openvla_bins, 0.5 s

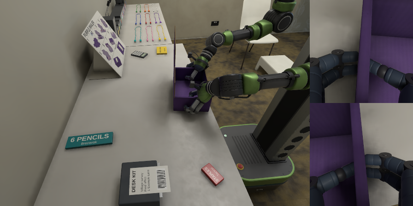R 170 -144 951, -57 55 61, 9 -70 71, 6, tips 0 -12 129, 12 11 131, -12 12 130. L 143 20 777, -58 57 58, 8 -67 74, 6, tips 0 12 130, 12 -11 131, -12 -11 131. Base. Camera 571, -3 -73 -68

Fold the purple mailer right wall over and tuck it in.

96 131 126 127 113 114 0 128 130 127 128 127 127 128 127 127 115 131 125 127 114 115 0 128 126 127 128 130 127 128 130 127 128 128 128
